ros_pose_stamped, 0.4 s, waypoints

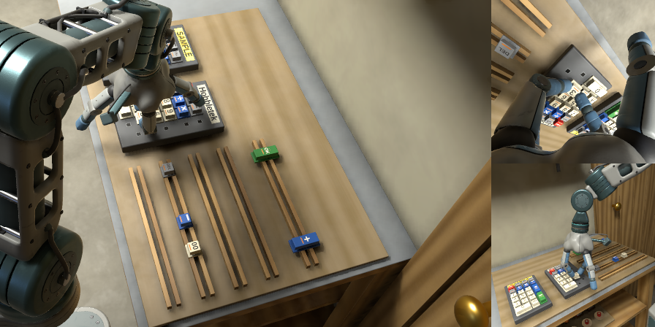R 366 332 66, -4 20 -98, -23 95 21, 14, tips 0 -16 157, 107 0 150, 0 17 157, -107 0 151. Camera 406 -336 865, 14 56 -82, 99 -10 10
pose: {position: {x: 0.3661, y: 0.3321, z: 0.0660}, orientation: {x: 0.118, y: -0.987, z: -0.105, w: 0.010}}
gripper: {position: 0.0138}
thumb: {thumb_x: 0.0000, thumb_y: -0.0158, thumb_z: 0.1570}
index: {index_x: 0.1073, index_y: 0.0000, index_z: 0.1502}
middle: {middle_x: 0.0000, middle_y: 0.0171, middle_z: 0.1572}
ring: {ring_x: -0.1067, ring_y: 0.0000, ring_z: 0.1507}

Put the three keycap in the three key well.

pose: {position: {x: 0.3663, y: 0.3323, z: 0.0614}, orientation: {x: 0.118, y: -0.987, z: -0.105, w: 0.009}}
gripper: {position: 0.0000}
thumb: {thumb_x: 0.0000, thumb_y: -0.0127, thumb_z: 0.1560}
index: {index_x: 0.1063, index_y: 0.0000, index_z: 0.1508}
middle: {middle_x: 0.0000, middle_y: 0.0113, middle_z: 0.1552}
ring: {ring_x: -0.1068, ring_y: 0.0000, ring_z: 0.1506}
